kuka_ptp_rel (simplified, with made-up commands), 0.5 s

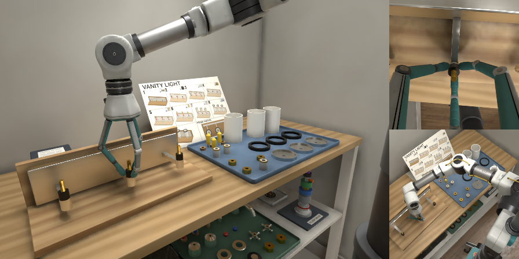R joints 78 10 -104 66 -95 71 4, 544 67 88, 0 0 -100, -58 -81 0, 19, tips 0 -16 199, 13 8 200, -14 9 200. Torso joints 515. Base. Camera 36 349 369, 66 -69 -30, -73 -68 -3

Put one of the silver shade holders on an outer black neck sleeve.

PTP_REL {A1 2.12, A2 0.85, A3 0.81, A4 2.33, A5 0.94, A6 1.86, A7 0.92}
GRIP(50.0)
SET_thumb({thumb_x 0.0, thumb_y -18.0, thumb_z 1.2})
SET_index({index_x 16.2, index_y 9.3, index_z 0.3})
SET_middle({middle_x -16.5, middle_y 8.9, middle_z 0.0})
